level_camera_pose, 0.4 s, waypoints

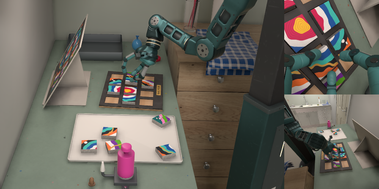R -14 789 1552, -57 82 5, -36 -31 88, 42, tips 0 -30 152, 22 13 150, -28 16 153. Base. Camera 850, 2 50 87, 100 -5 0
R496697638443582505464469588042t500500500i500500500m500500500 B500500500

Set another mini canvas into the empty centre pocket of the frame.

R496701638450587503461474588028t500506498m508496498
